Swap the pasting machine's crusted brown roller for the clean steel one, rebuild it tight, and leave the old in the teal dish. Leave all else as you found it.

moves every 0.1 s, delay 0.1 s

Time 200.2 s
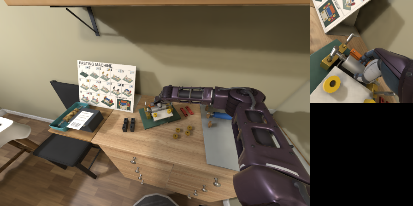C543 R503617368502600500469500595029t512519604i521561605m505561605r491536547l481535543e567557313

Rt503527491i498486496m500487496
R499499499t502518495i499490498m500491498
Rt500506499i500497499m500497499
Rt500499500i500501500m499501500
Rt500497500i500503500m499503500
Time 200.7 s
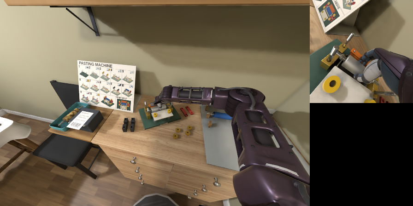C543 R503618368502600500469500595032t512518605i521561605m505562606r491536547l481535543e567558313

Rt500497500i500503500m500503500
Ri500503500
Rt500497500i500499500
Ri500499500
Rt500497500
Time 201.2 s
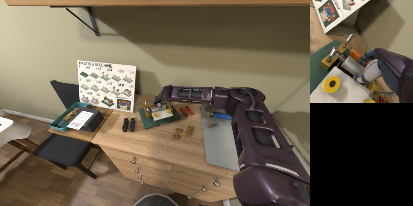C543 R503617368501600500469500595036t512516604i521564605m505565606r491536547l481535543e567557314

hold
Rt500496500
hold
R500498498
R500493498t500495500
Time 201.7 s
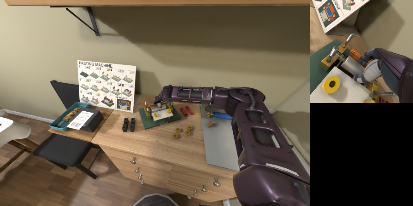C543 R503617368502600500469500595036t512516604i521564605m505565606r491536547l481535543e567557314

R499485498
R499475498t500495499m500498499
R497465498
R495456497500501500500t500501500m500498500r500500501l500499501e500476499
R486460491500503500500t501504501i499499500r500498505l500499503e492475502
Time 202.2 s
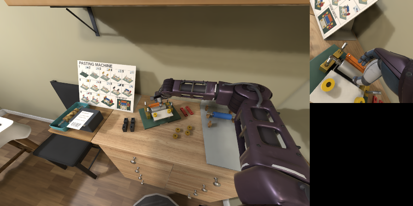C543 R502606368501600500469500595040t512511603i521564605m505563605r491536547l481535543e568553313

R471476480500506500500r500499504l500499504
R458492472500508500500r500499506
R453499469500509500500t500502500l501498503e463487511
R452500468500510500500r500499503l501499503e454475509
R453499468500510500500e448466505
